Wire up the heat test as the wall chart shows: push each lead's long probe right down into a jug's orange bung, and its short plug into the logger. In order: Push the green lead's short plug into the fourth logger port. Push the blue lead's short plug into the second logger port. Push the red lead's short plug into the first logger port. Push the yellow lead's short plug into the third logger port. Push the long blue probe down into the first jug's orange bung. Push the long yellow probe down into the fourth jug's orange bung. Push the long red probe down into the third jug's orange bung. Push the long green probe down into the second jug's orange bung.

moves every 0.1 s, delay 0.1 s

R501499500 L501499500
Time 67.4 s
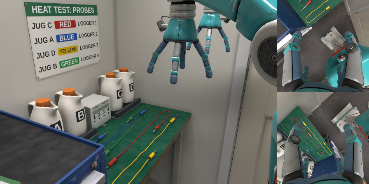C520 R566534461500600501469501405126t500427623i572500623m500572623r428500623e630516457 L525536381500600500530500595126t500573623i573500623m500427623r427500623e555512323

R501497500 L501496500
R502491499e501494501 L502491499e495495498
R502484499e501487501 L502484499e493489496
R502478499500500501500e501481500 L502478499e494485499
R502474500e500478498 L501474500500500501500e496487504
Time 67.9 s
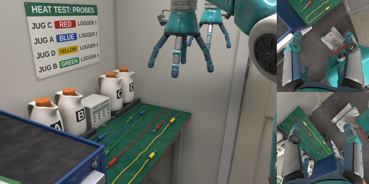C520 R566529461500600501469501405126t500427623i572500623m500572623r428500623e630513457 L525531381500600500530500595126t500573623i573500623m500427623r427500623e554510322

R501473500e498476495 L501472500e499489508
R500475499e499478496 L500475500e501488507
R500478499e500479499 L500478500e501485504
R501479500e500479500 L501479500e500483502
R501477500e500478498 L501478500e503482502
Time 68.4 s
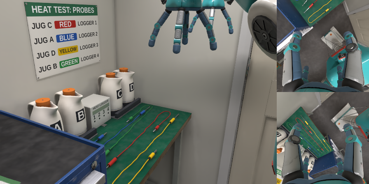C520 R566516461499600501469500405126t500427623i572500623m500572623r428500623e630501456 L525518381499600500530500595126t500573623i573500623m500427623r427500623e553502325

R500477500e500479498 L500478500e504481502
R501478500e500479499 L500477500e503480502
R501478500e500479499 L500478501e503480502
R500478500e500478499 L500478501e503480502
R500477500e499478499 L500477500500500499500e504480502
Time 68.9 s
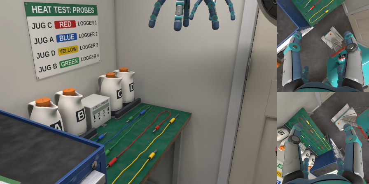C520 R566504461499600501469500405126t500427623i572500623m500572623r428500623e630488455 L525506381499600500530500595126t500573623i573500623m500427623r427500623e555492327

R500479500e500479500 L500478500e503480502
R500484500e502481502 L500484501e501479499
R500491500e501489502 L500491501e501487498
Re499498501
R501499500500500499500
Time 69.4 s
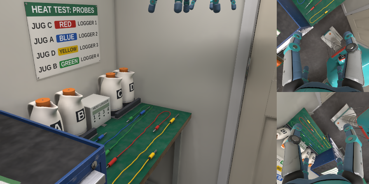C520 R566497461499600501469501405126t500427623i572500623m500572623r428500623e630478455 L525499381500600500530500595126t500573623i573500623m500427623r427500623e556482327

hold
hold
hold
B507500503
B520500508
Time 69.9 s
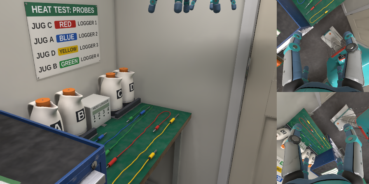C520 R566497462500600501469501405126t500427623i572500623m500572623r428500623e630478455 L525499381500600500530500595126t500573623i573500623m500427623r427500623e556482328

B534501516
B545501522
R494500500 B553501524
B557501526
L502498499 B556502523
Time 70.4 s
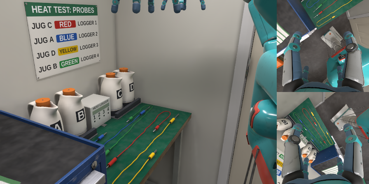C520 R536497464500600501475501403126t500427623i572500623m500572623r428500623e604478461 L500499382500600500523500597126t500573623i573500623m500427623r427500623e538482330

B550503519
R503498500 B541503512
B528504501
B513504494
R506497499
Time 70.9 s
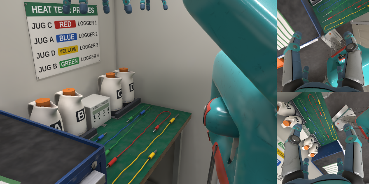C520 R506497465500600501482501402126t500427623i572500623m500572623r428500623e571478467 L476499380500600500516500599126t500573623i573500623m500427623r427500623e516482330

hold
hold
hold
hold
hold
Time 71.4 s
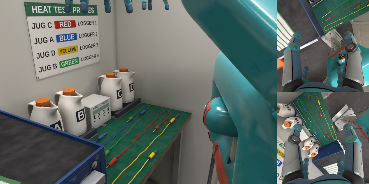C520 R507497466500600501481501402126t500427623i572500623m500572623r428500623e572478467 L477499381500600500518500598126t500573623i573500623m500427623r427500623e515482331

hold
hold
hold
R501499500500502502500t500507500i493500500m500493500r507500500 B500500500
R503498499501505505500t500512500i488500500m500488500r512500500
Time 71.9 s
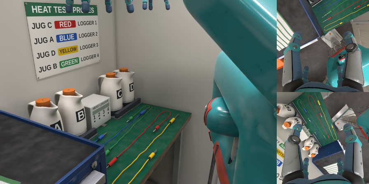C520 R508497466500600501481501402126t500428623i572500623m500572623r428500623e572478467 L477499381500600500518500598126t500573623i573500623m500427623r427500623e516482331

R505498500502508509500t500511500i489500500m500489500r511500500
R505499500503511512500t500509499i490500499m500490499r510500499
R506500501503512513500t500506500i490500500m500490500r510500500
R507499501503513514500t500505500i489500500m500489500r511500500
R508500502502512514500t500505500i488500500m500488500r512500500
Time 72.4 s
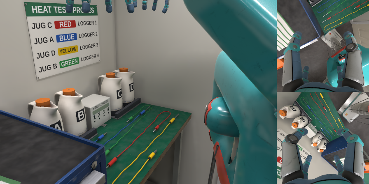C520 R510497466480598507463499407099t500443623i555500623m500555623r445500623e581481472 L477499381500600500518500598126t500573623i573500623m500427623r427500623e516482331

R509502503502511515500t500506500i489500500m500489500r511500500
R509505505503510515500t500508500i489500500m500489500r511500500
R508509508502509516500t500508500i488500500m500488500r512500500
R505519512501504516500t500509500i488500500m500488500r512500500
R501530516500498515500t500508500i488500500m500488500r512500500
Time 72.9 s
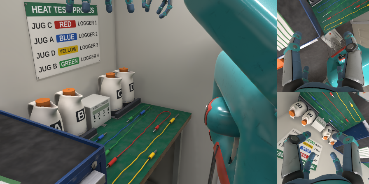C520 R513500469455588517448489415072t500453623i539500623m500539624r461500623e592491483 L477499381500600500518500598126t500573623i573500623m500427623r427500623e515482331

R495539519498491512500t500511500i494500500m500494500r506500500
R490544520497486507500t500512500i495500500m500495500r505500500
R487545520497483503500i498500500m500498500r502500500
R486545519497482501500t500509498i484500495m500484495r516500495
R485546518497482500500t500503500i499500500m500499500r501500500
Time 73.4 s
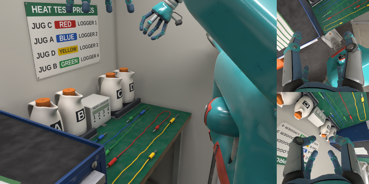C520 R508523479440580500471478407047t500468623i529500623m500529623r471500623e591525500 L477499381500600500518500598126t500573623i573500623m500427623r427500623e515482331

R485547518497482499500t500509497i489500496m500489496r511500496e500536503
R485547517498482498500t500500501i506500502m500506502r494500502e500528501
R485547517498483497500
R485547517499484496500
R486547517500485496500
